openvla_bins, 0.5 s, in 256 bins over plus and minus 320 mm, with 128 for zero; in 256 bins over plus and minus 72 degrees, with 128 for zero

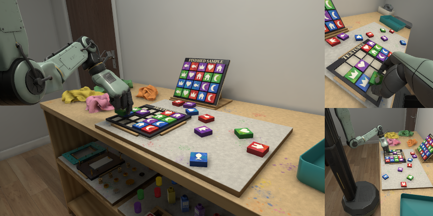R -161 1 855, 5 80 60, 80 32 -50, 24, tips 20 26 149, 19 86 149, 8 52 81, -13 50 71. Base. Camera 348, -5 -94 -33

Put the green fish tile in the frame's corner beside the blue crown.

120 128 129 130 138 132 21 128 128 128 128 128 128 128 128 128 128 128 128 128 128 128
